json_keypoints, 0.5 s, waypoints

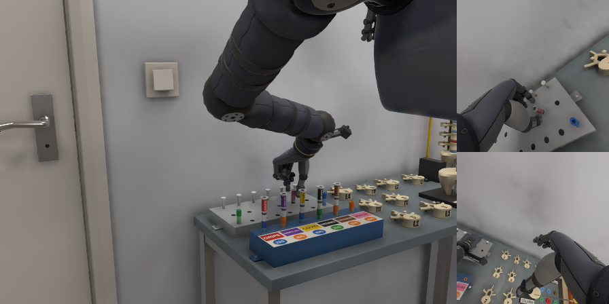R 530 -205 438, 0 0 -100, 100 0 0, 96, tips 15 -12 123, 21 106 124, 4 106 125, -13 107 122, -28 104 102. L 608 -14 38, 6 1 -100, -98 -17 -6, 16, tips 15 -25 124, 15 -69 125, 7 -43 74, -10 -40 66, -21 -39 59. Camera -328 466 367, 93 -30 -21, -31 -95 -2
{"right": {"points": [529.8, -205.5, 557.7, 471.7, -205.5, 437.7, 587.7, -205.5, 437.6], "thumb": [14.9, -12.0, 123.1], "index": [21.1, 105.6, 124.2], "middle": [3.9, 106.3, 125.3], "ring": [-12.6, 106.7, 121.6], "little": [-28.1, 104.4, 102.2]}, "left": {"points": [601.0, -15.8, 157.9, 590.1, -17.3, 37.1, 625.5, -11.4, 39.2], "thumb": [14.9, -25.2, 124.4], "index": [14.9, -69.0, 125.2], "middle": [6.5, -43.0, 73.8], "ring": [-9.6, -40.3, 65.9], "little": [-21.3, -39.5, 59.1]}}

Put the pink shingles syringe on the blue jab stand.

{"right": {"points": [529.5, -205.5, 557.6, 471.4, -205.4, 437.6, 587.4, -205.4, 437.6]}, "left": {"points": [601.0, -16.5, 146.0, 595.8, -17.0, 25.4, 620.1, -13.0, 26.9], "thumb": [15.0, -32.9, 124.4], "index": [15.1, -61.9, 125.2], "middle": [6.5, -43.0, 73.6], "ring": [-9.7, -40.1, 65.4], "little": [-21.1, -39.5, 58.5]}}
